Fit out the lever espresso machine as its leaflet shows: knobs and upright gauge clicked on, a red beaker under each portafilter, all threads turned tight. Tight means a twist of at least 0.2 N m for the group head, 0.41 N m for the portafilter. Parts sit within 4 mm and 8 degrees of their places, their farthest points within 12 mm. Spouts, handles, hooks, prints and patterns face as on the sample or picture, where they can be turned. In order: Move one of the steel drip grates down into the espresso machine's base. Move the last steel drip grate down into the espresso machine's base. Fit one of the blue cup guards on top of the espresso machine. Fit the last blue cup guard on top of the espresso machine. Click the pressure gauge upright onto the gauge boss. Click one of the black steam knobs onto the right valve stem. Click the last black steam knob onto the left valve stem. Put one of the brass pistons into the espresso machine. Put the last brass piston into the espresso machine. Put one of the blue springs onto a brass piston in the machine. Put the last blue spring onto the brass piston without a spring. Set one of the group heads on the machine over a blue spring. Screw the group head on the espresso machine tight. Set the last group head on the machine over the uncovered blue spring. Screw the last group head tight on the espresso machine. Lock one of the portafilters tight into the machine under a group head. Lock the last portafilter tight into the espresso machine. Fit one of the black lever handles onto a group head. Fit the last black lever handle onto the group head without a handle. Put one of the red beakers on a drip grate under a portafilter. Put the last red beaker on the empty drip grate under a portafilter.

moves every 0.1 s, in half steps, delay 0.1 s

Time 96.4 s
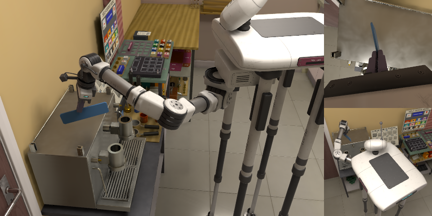C535 R415691517466594503476488596003e511666477

R446492406501528508500
R444496406499528510500
R446496408499528510500
R449498417499526510500
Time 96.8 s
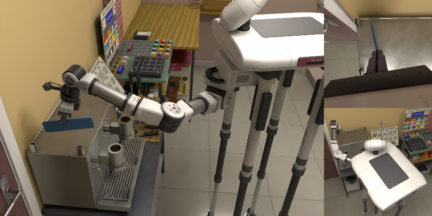C535 R403689497462592511496487599003e510670478

R456502429499522510500
R469510452500514506500
R484516475500508504500
R492512494
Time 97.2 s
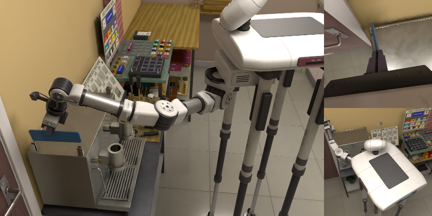C535 R395691484459590517511486598003e504671482

hold
hold
hold
hold
R498504498
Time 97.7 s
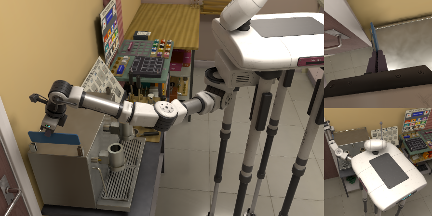C535 R395692483458589517512487598003e503672482

R496508496
R496510498
R498512500
R500510496
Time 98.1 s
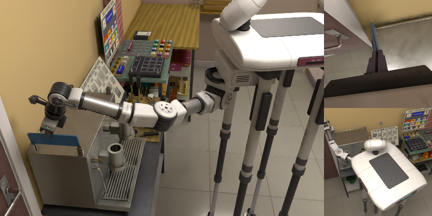C535 R394693483458589517512487598003e503672483

R501510492
R501510488
R499510488498498496500
R500512496490498497500
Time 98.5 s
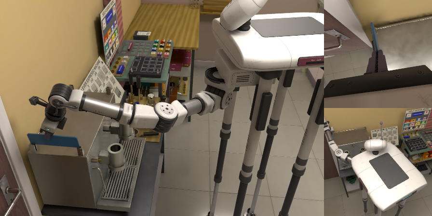C535 R394694482457589518511486598004e503673482

R502510504482500501500
R501508508478500501500
R501506510482500501500
R502504506488500501500
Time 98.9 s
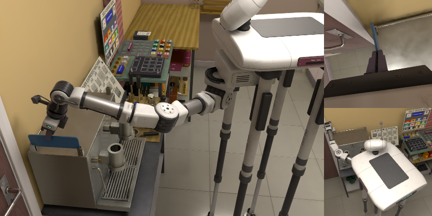C535 R394695483457590507511498599003e504673481

hold
R500498500500500500500
hold
R500502502
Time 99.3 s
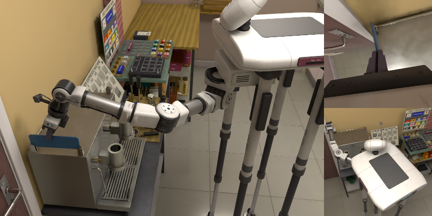C535 R394696484457590504511501599003e505672480

R500518500
R500532498
R500538500
R500534500
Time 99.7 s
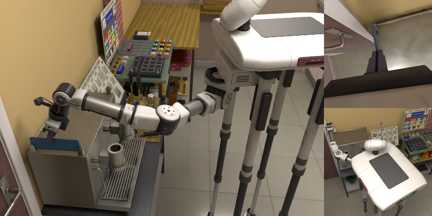C535 R394700484457590504511501599003e506674480

R500518500
hold
R500506500
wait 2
R500504500500500498500
R500500500500500500513
hold
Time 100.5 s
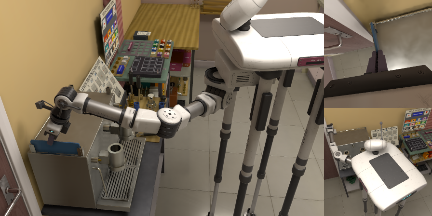C535 R394703484456590504511501599003e507676478

hold
hold
R502496500
R510480499
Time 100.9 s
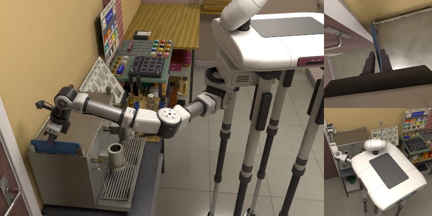C535 R394703484456590504511501599016e507676478

R520460497500502500504
R530452498
R536458496500500500500
R536482494
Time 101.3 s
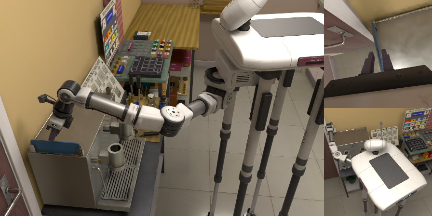C535 R399695483456590505512501599020e510673477

R528506496e523514479
R504518500
R480518503
R466500506
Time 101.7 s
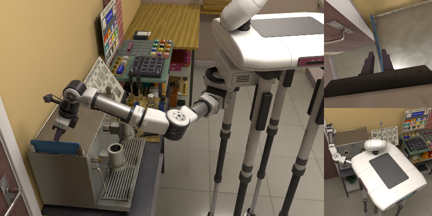C535 R403696483456590505512501599020e514674473

R468480504
R480464503
R494464502
R498476500
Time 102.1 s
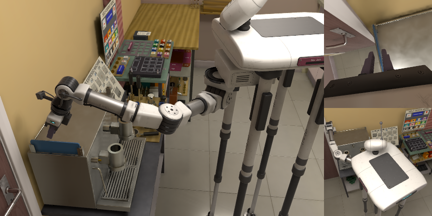C535 R397692484456590505512501599020e508672478

R500492500
hold
hold
hold
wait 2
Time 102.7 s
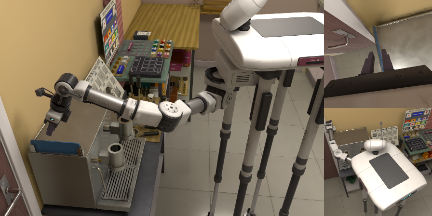C535 R397690484456590504512501599020e507670479

R500502498
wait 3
B499499500
B497495500
B493488500
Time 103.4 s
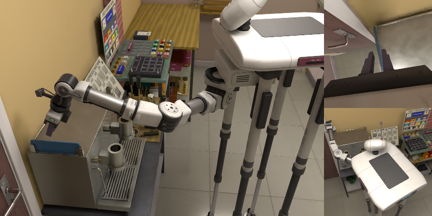C535 R397690483456590504512501599020e508670479

R500498504 B489481500
B486475500
B484470500
B481466500
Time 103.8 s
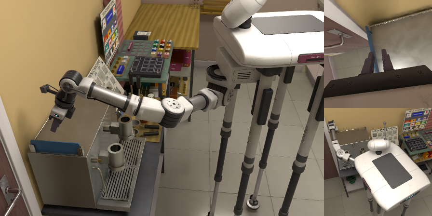C535 R400690491456590505512501599020e510670487

B479463500
B478460500
B477459500
B477458500
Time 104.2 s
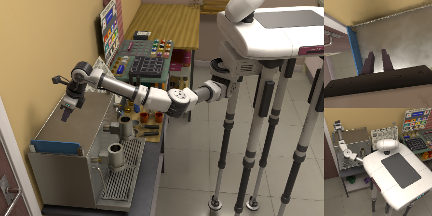C535 R407690508456590505512501599020e517670504

B477459500
B478460500
B479463500
B481467501
